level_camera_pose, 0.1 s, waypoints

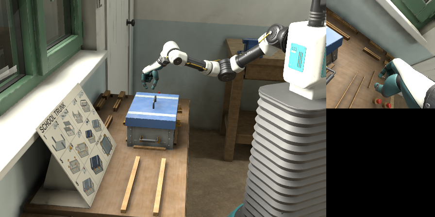R -41 632 1819, 2 100 1, -99 1 16, 8, tips 16 30 124, 16 63 125, 6 43 74, -10 40 66, -21 39 59. Base. Camera 765, 2 38 92, 100 -4 0
R490658705502600501401501516008t500500500i500500500m500500500r500500500l500500500 B500500500

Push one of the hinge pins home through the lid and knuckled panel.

R489663719502600502402501520013t500497501i500504501 B500499500
